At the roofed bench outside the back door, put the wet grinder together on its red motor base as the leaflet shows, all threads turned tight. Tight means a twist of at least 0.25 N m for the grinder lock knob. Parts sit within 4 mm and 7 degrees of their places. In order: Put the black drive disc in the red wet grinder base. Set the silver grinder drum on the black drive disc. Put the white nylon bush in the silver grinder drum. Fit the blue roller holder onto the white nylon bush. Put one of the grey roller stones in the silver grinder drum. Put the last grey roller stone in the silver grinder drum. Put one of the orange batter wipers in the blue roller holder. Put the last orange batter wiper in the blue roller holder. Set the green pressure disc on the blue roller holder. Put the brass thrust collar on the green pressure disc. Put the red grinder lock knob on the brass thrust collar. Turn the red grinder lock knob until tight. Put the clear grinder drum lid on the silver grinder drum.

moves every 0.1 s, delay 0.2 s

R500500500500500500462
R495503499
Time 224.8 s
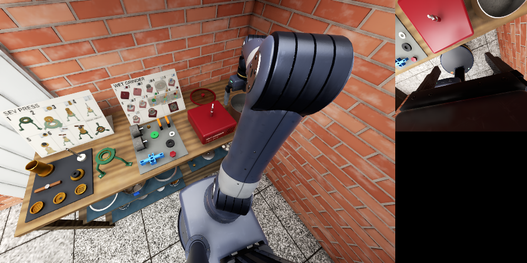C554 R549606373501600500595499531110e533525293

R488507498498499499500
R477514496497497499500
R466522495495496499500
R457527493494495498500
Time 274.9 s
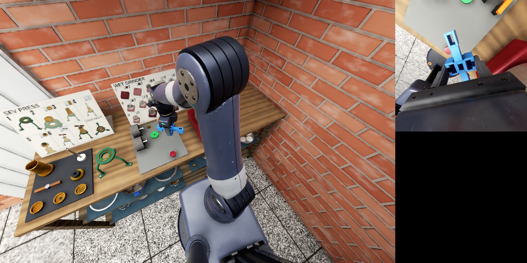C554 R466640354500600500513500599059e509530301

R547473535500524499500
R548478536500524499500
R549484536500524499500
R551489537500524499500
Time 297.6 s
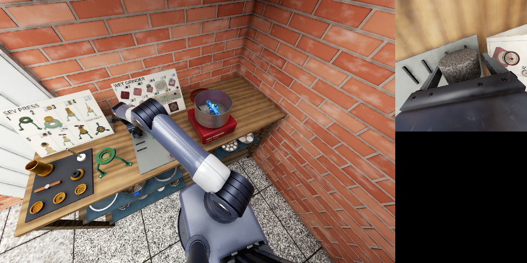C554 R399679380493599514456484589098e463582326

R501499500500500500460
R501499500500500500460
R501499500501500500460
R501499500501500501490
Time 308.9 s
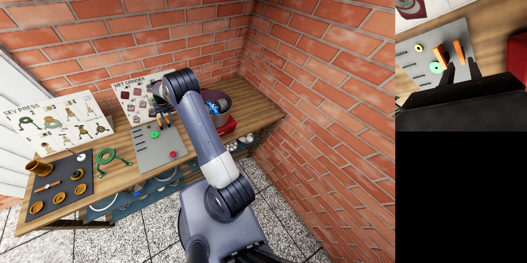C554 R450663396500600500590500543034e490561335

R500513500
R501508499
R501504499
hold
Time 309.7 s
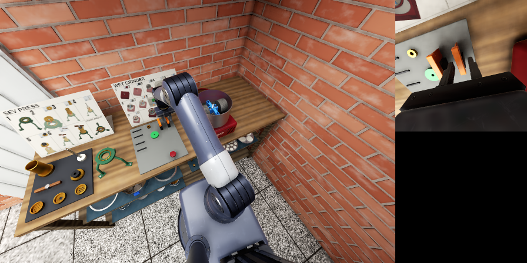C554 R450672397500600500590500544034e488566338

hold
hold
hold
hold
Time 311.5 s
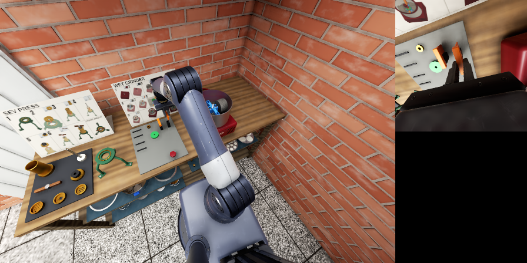C554 R453657397500600501590500544013e491559335

R540453505500500501500
R541453506
R542454506
R543457506
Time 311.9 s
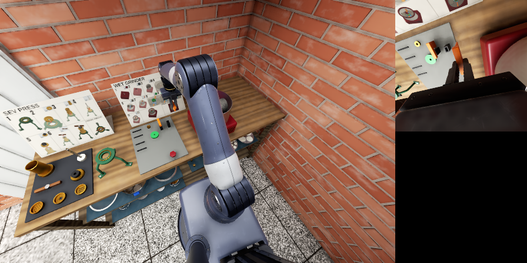C554 R468638400499600501590501544013e501549330

R545458506
R547460507501500500500
R549464507
R551468507
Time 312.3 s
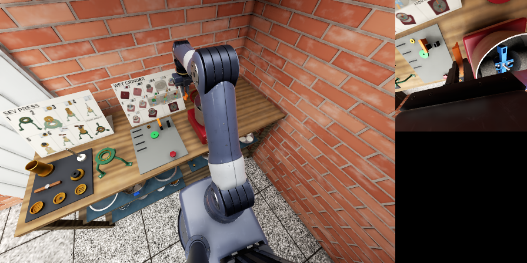C554 R486619403499600501590501544013e512541325

R553480508
R551493508
R541509506
R528520504501500500500
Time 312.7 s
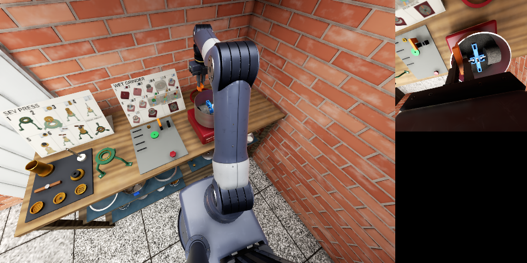C554 R508608407498600502590501544013e521538323

R516530501
R508533500
R503528500
R501518500
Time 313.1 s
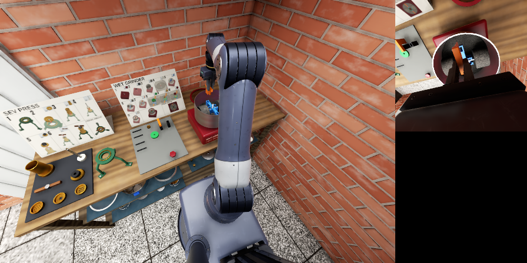C554 R519618408498600502590501544013e526539325

R501510499
R501505499
R500502499
hold
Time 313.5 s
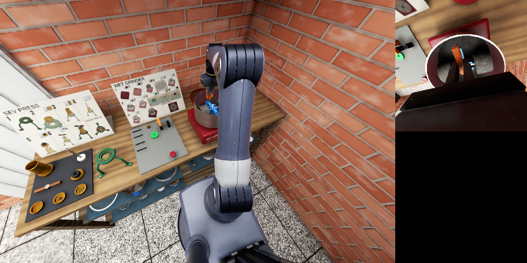C554 R520626409498600502590500544013e526541327

hold
hold
hold
hold
R500499499
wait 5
R499500499
R498500501
R497501503500500499500
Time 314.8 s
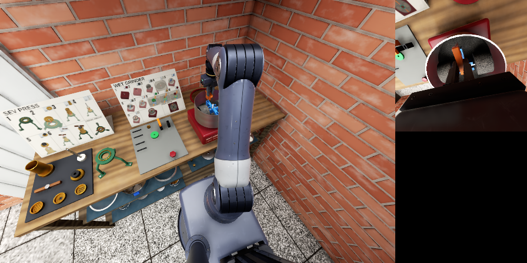C554 R519626409498600502590500544013e526541327

R497501504
R497502503500499499500
R499503501
R500504500
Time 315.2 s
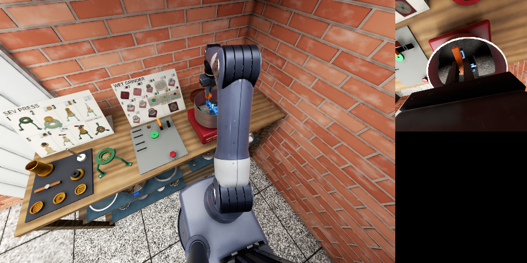C554 R518627410499600502590500544013e525542329

R500504500
R500505500
R500505499
R500505499
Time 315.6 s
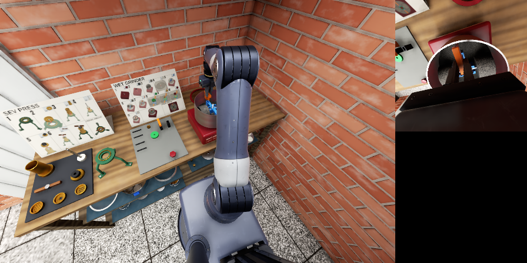C554 R518628411500600502589499545013e525543330

R501505499
R501505499
R501505499
R500505499
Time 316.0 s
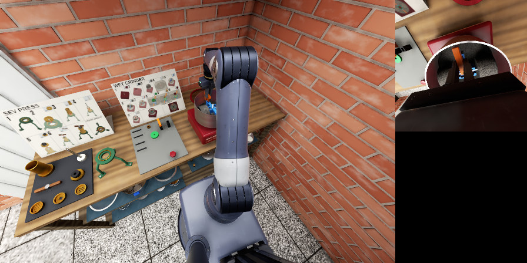C554 R517631411500600502589499545013e525544331

R500505499
R500505499
R500505499
R500504499
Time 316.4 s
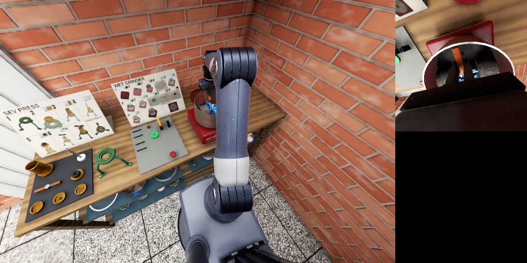C554 R517634411500600502589499545013e525544331

R500504499
R500505499
R500505499
R501505499
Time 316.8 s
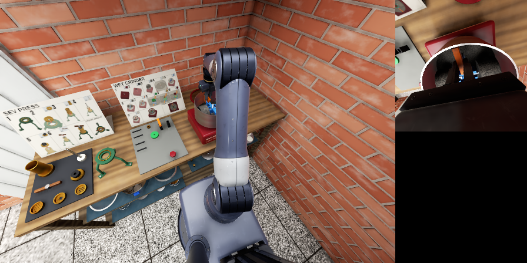C554 R517636411500600502589499545013e525545332

R501505499
R500504499
R500503499
hold
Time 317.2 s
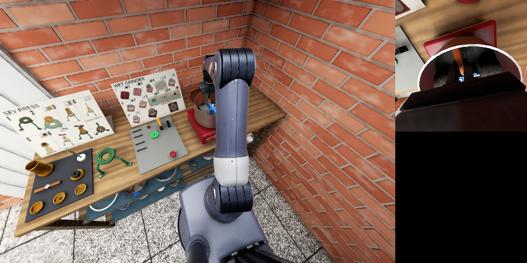C554 R517639411500600502589499545013e525545333

hold
hold
R501499499500499500515
hold
